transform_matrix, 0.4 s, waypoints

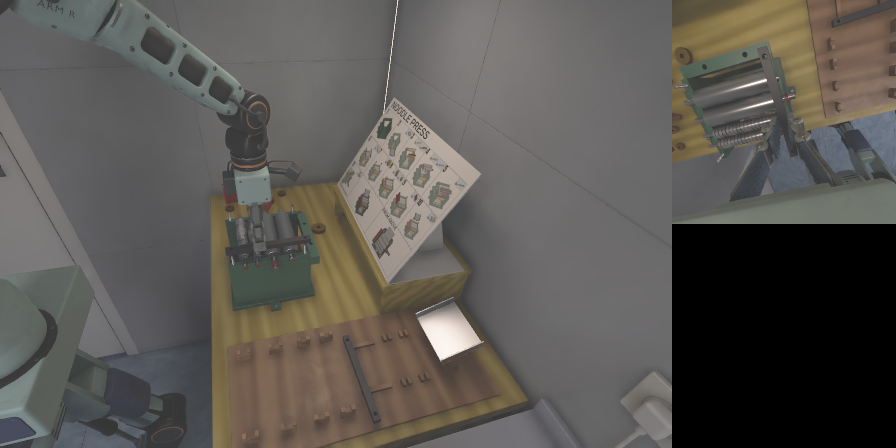R 425 187 196, 0 0 -100, 0 -100 0, 13. Base. Camera 406 -412 700, 24 75 -62, 96 -27 4
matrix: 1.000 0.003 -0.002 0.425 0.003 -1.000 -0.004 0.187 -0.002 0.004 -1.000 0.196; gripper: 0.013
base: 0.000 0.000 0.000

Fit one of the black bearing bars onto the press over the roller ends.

matrix: 1.000 0.003 0.000 0.424 0.003 -1.000 0.001 0.186 0.000 -0.001 -1.000 0.193; gripper: 0.000
